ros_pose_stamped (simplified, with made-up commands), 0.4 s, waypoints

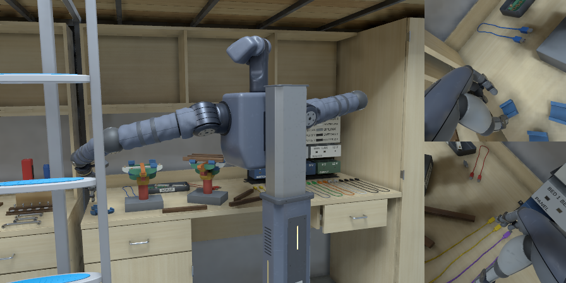R 383 -325 157, -18 20 -96, 96 26 -12, 96, tips 15 -12 123, 21 106 124, 4 106 125, -13 107 122, -28 104 102. L 571 539 60, 1 0 -100, -87 50 -1, 25, tips 15 -19 124, 15 -74 126, 7 -44 74, -9 -40 66, -21 -39 59. Base. Camera -1040 752 478, 89 -45 -11, -45 -89 -2
right_pose: {position: {x: 0.3834, y: -0.3252, z: 0.1566}, orientation: {x: -0.607, y: -0.783, z: -0.026, w: 0.135}}
right_gripper: {position: 0.0960}
right_thumb: {thumb_x: 0.0149, thumb_y: -0.0121, thumb_z: 0.1231}
right_index: {index_x: 0.0211, index_y: 0.1057, index_z: 0.1242}
right_middle: {middle_x: 0.0040, middle_y: 0.1063, middle_z: 0.1253}
right_ring: {ring_x: -0.0125, ring_y: 0.1067, ring_z: 0.1216}
right_little: {little_x: -0.0282, little_y: 0.1044, little_z: 0.1022}
left_pose: {position: {x: 0.5714, y: 0.5386, z: 0.0596}, orientation: {x: -0.500, y: 0.866, z: -0.003, w: 0.002}}
left_gripper: {position: 0.0251}
left_thumb: {thumb_x: 0.0147, thumb_y: -0.0190, thumb_z: 0.1244}
left_index: {index_x: 0.0150, index_y: -0.0745, index_z: 0.1256}
left_middle: {middle_x: 0.0067, middle_y: -0.0437, middle_z: 0.0738}
left_ring: {ring_x: -0.0095, ring_y: -0.0398, ring_z: 0.0663}
left_little: {little_x: -0.0213, little_y: -0.0394, little_z: 0.0594}
base: {forward: 0.0000, left: 0.0000, turn_left: 0.000}

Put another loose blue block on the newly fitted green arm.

right_pose: {position: {x: 0.3831, y: -0.3252, z: 0.1567}, orientation: {x: -0.607, y: -0.783, z: -0.026, w: 0.135}}
right_thumb: {thumb_x: 0.0149, thumb_y: -0.0120, thumb_z: 0.1231}
left_pose: {position: {x: 0.5701, y: 0.5407, z: 0.0412}, orientation: {x: -0.500, y: 0.866, z: 0.001, w: 0.001}}
left_gripper: {position: 0.0252}
left_thumb: {thumb_x: 0.0148, thumb_y: -0.0189, thumb_z: 0.1244}
left_middle: {middle_x: 0.0067, middle_y: -0.0437, middle_z: 0.0739}
left_ring: {ring_x: -0.0095, ring_y: -0.0397, ring_z: 0.0663}
left_little: {little_x: -0.0210, little_y: -0.0393, little_z: 0.0587}
base: {forward: -0.0001, left: 0.0000, turn_left: 0.000}
